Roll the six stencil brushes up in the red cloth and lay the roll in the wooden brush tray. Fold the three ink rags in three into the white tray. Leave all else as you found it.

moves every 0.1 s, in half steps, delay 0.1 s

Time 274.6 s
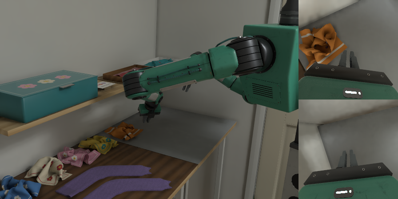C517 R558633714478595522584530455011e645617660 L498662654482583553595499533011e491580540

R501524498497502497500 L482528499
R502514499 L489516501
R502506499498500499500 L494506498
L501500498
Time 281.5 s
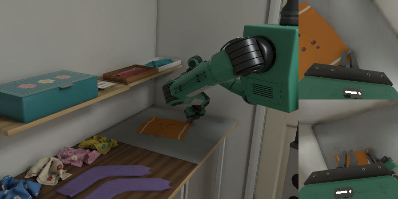C517 R558637714480596520584527453011e645618660 L566673692480583553594500535011e531598585

L516504503
hold
hold
hold
R501500498 L502500494
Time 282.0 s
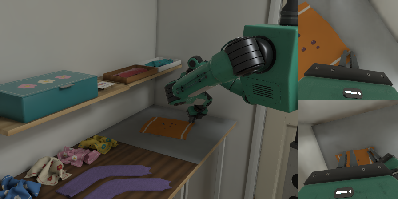C517 R558637714479596520584527453011e645617660 L568673693481583553594500534011e534599587

R501502496500500500503 L502494492498502499503
R500506494501500498500 L499486489494504498500
R499510489499500498503 L496480486492506498504
R498516485497498495500 L489478476490510497500
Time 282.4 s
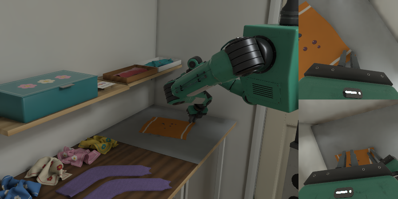C517 R558638714480596519584527453017e645618660 L569671691482584551595500532017e532598587

R498524479497496495508 L479482465486514498507
R494532473495494494500 L472488456482520499500e458474485
R491538466494494492508 L466494448479524500508e457472483
R490540464492494491500 L461498442477524499500e457474477
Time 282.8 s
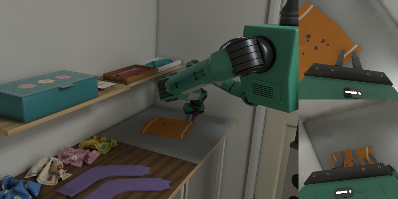C517 R557645709484597516587522455032e644619658 L564668684489590542598503520032e524593584

R493542462492492491508 L458502439475526499508e459476475
R492542464492492491500 L458502439475526499500e463478476
R490542464492492491507 L460500440477526499508
R490540464492492491500 L458500439477526499500
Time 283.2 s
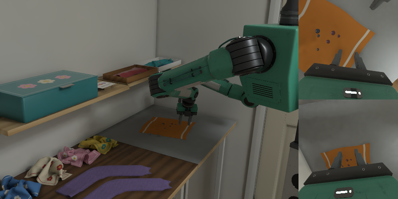C517 R555655702490599509590513459047e642620655 L554669671496596527600504500048e515588578

R492540464494492492507 L458500439475526501506
R492540464494492492500 L459500444477524501500
R493538467494494492504 L464502447479522500504
R492532470495494494500 L470506455484518499500
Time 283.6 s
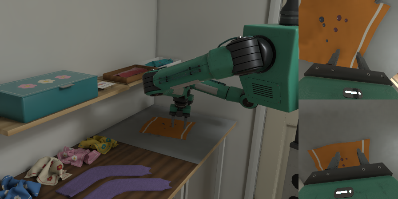C517 R553664694496600503593505464059e639621652 L545669658499599511598503480058e508584573

R493528475497496495500 L477508466487514500500e493492496
R494524479497498497500 L484510476489510501500
R496520484498498499500 L490510486494508500500
R498518487498498499500 L495512490496506501500
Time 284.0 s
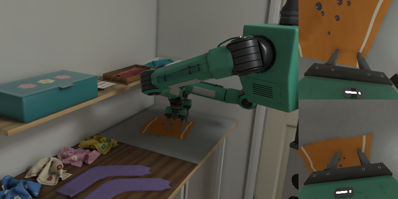C517 R551670689499600501594501467059e636621649 L540672652500600502596500470059e506583570

R497516489 L496512493
R498512491 L497510495
R500508494 L499506496500502500500
R501504498 L501504498
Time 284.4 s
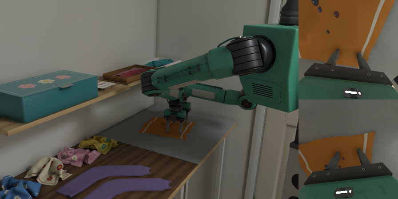C517 R550674687500600500595500468059e635621648 L539674651500600500595500468059e506584570

R502502499
R502502499 L502502499
R502502501501500498500
R502502499501500498490 L501502498500500500490
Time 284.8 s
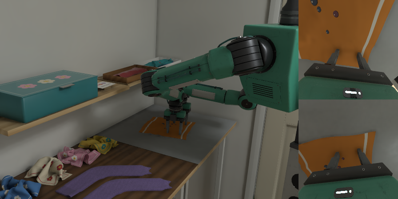C517 R550674687500600500595500468059e635621648 L539675651500600500595500467059e506584570

R502502499500500500490 L501502498500500500490
hold
R502502499501500498504 L502502499500500500504
R502502499501500498495 L502502499500500500494
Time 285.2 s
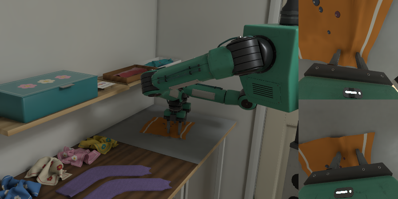C517 R550674687500600500595500468051e635621648 L539675651500600500595500467053e506584570

L502502499500500500490
hold
hold
R504502501500500500490 L502502499500500500492
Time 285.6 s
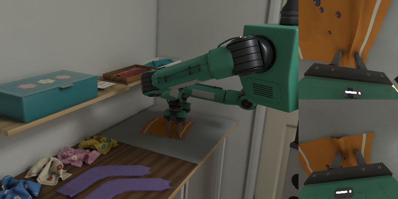C517 R550674687500600500595500468044e635621648 L539675651500600500595500467043e506584570

R504502501500500500490
R504502499500500500504
hold
hold
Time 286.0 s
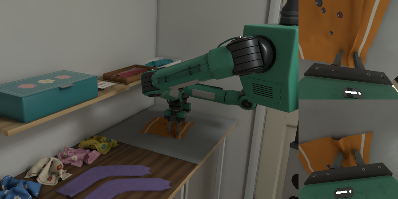C517 R550674687499600500595501468038e635621648 L539675651500600500595500467035e506584570

R502502499501500498490 L501502498500500500493
R502502499501500498490
hold
hold
R502502499500500500492 L502502499500500500492
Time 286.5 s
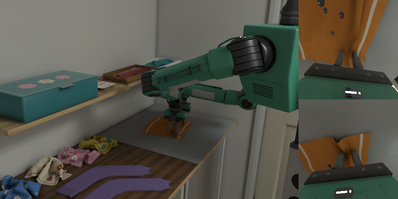C517 R550674687500600501595500468028e635621648 L539675651500600500595500467028e506584570

hold
hold
hold
R502502499498500499492 L502502499500500500492
hold
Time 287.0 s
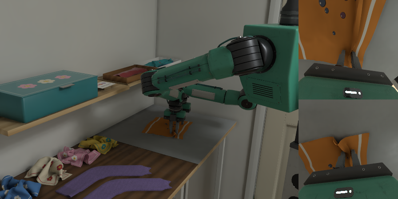C517 R550674687500600501595500468021e635621648 L539675651500600500595500467021e506584570

hold
hold
R504502501500500500495 L502502499500500500495
hold
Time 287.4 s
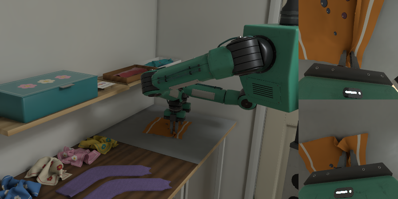C517 R550674687500600500595500468007e635621648 L539675651500600500594500467007e507584570

hold
R502502499501500498495
hold
L501502498
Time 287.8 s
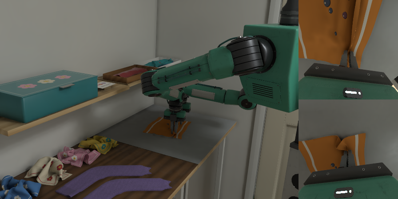C517 R550674687500600500595500468002e635621648 L539675651500600500594500467007e507584570

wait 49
R502500499
R502498499 L501498498
R502496501 L501494498500498500500
R502490501 L501490498499498502495
R502482501501500502500 L501484498
R502476499501502504500 L501478498501500502500
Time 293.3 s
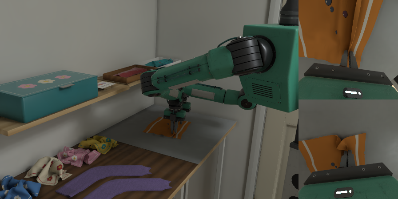C517 R550673687500600500595500468002e635621648 L539673651500600500595500468002e506583570

R502470499503502505500 L500470500503500505500
R502464501504502507500e505506497 L498464501504502507500
R501456502505502510500 L498456501505502510500
R501448502507502511500 L497448503507502512500e489466503
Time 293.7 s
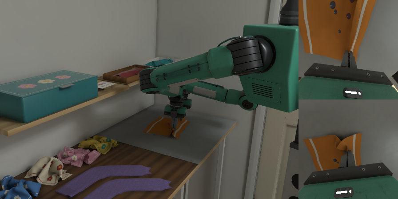C517 R550667688495600502594505467002e638623648 L538667651495600502594505467002e504579569

R502440507510504514500 L496438507508504515500e488460505
R503434509512504516500 L497432510509506517500e489458507
R503428509513504519500 L498428512511506518500e491458508
R505422512515506519500 L498424514513506521500e493456508
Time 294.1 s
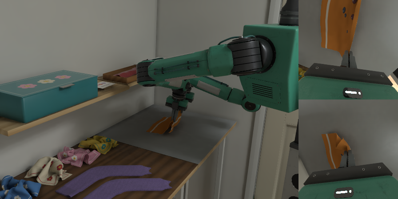C517 R550653689484598511592518465002e642625649 L537653653484598510592519465002e501570571

R505422512515506519500 L495422515513506521500e495458509
R505422512515504519500 L495420515513506521500e495454509
R505422512513504519500 L495422515513504521500
R505422512514506517500 L497422516511504518500
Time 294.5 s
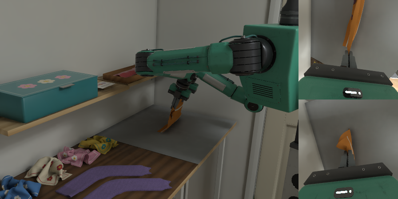C517 R551636692471593522587536465002e646625650 L536636657470593520586536464002e500560572

R504422516512504514500 L499422516510504516500
R505424518511502512500 L501422519509504513500
R504424520510502509500 L502424521507502511500e506456514
R504424522508502507500 L501424523506502508500
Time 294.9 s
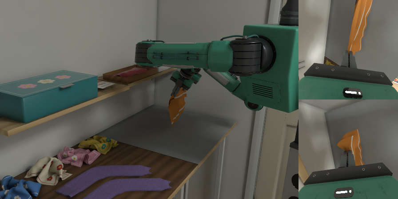C517 R552619696462587531581547466002e646622655 L536619661461588528581547465002e500550575

R503424524507500504500e480472523 L501424523506500506500
R504424522507500504500e481472521 L501426523506500506500
R504424522509500505500 L501426523505500506500
R506426523509500505500 L501426523505502506500
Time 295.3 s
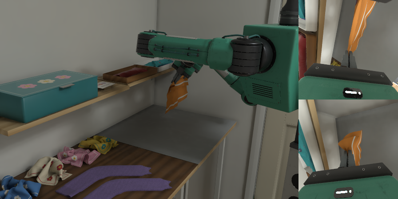C517 R553605701460584535580552468002e643618659 L536605666457585532578552466002e501544576

R505426525507500504500 L501424523506502506500
R504426522507502504500 L501424523506500506500
R504424522509502505500 L501426523506500506500e515462513
R504424522509500505500 L501424523505500506500e515458511
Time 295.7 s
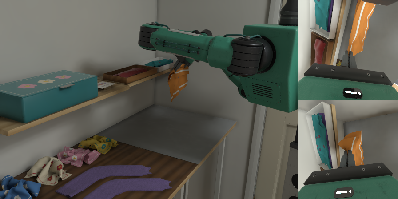C517 R553589706457581540578556471002e640610665 L536589671454581535576557468002e504536579

R506424523507500504500 L502424521505500506500e514462508
R506424523507500504500 L504424522506502506500e517464512
R503424524509500505500 L501424523506502506500
R504426522509500505500e482458519 L501424523506500506500
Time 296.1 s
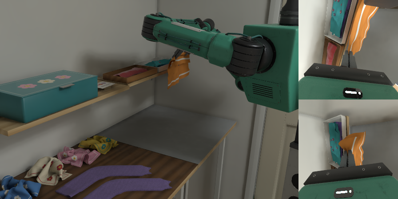C517 R554572711455577545576560474002e637601671 L536573677451578539573561470002e507527581

R504424522507500504500 L501424523506500506500
R504426522507502504500 L501426523505500506500
R501432525507502504500 L497432524505502506500
R494440525507500504500 L492440525505502504500
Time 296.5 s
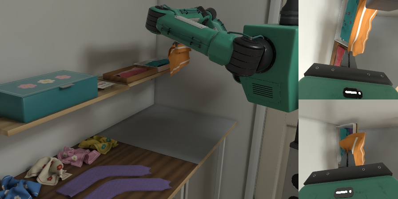C517 R555555718452572550574564478002e633589677 L536555684448574542570565472002e513518584

R487452529 L485452529503500503500
R481462534 L479464533
R476472537502500501500 L474472536502500501500e520492517
R474478538 L472478537
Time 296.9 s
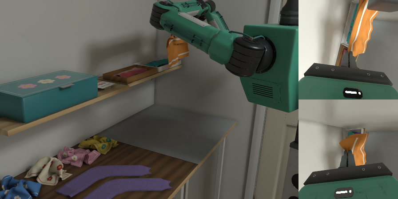C517 R552546724451571551573565479002e631582679 L534546690447573543569567473002e516516586

R472478537 L470480537
R472480537 L471480535
R476482532 L474482532
R481484528 L477486527501500502500
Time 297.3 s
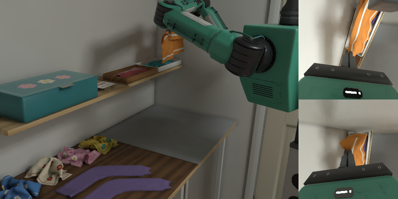C517 R545541734451571551573565479002e627572680 L527541700447573544569567473002e521515590

R486488519 L484488518
R491492510 L491492510
R497494503 L495496503
hold
